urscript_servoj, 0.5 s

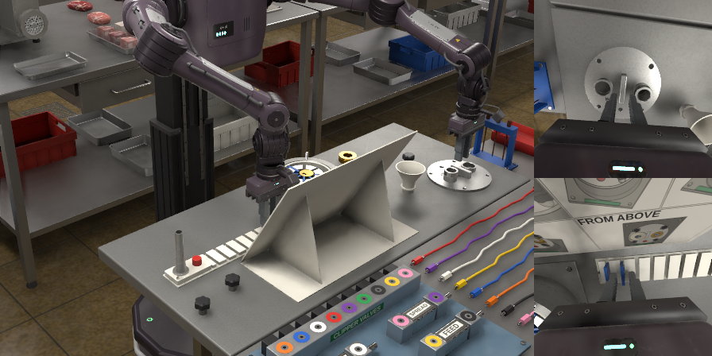R joints 93 31 -125 96 -56 -1 -26, 462 -155 49, 0 0 -100, 0 -100 0, 21. L joints 81 39 -108 37 -69 14 -86, 589 450 70, 0 0 -100, 3 -100 0, 21. Torso joints 839. Base. Camera 1596 -1192 1013, -65 59 -49, 67 75 1
servoj([1.6222, 0.5329, -2.1800, 1.6717, -0.9829, -0.0171, -0.4518]) # right
rq_move(207) # right
servoj([1.4134, 0.6743, -1.8788, 0.6454, -1.2114, 0.2410, -1.5082]) # left
rq_move(206) # left
set_torso([0.839])
set_base([0.000, 0.000, 0.0000])

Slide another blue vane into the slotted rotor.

servoj([1.6045, 0.5263, -2.1848, 1.6573, -0.9709, -0.0262, -0.4583]) # right
rq_move(255) # right
set_base([0.000, 0.000, 0.0001])
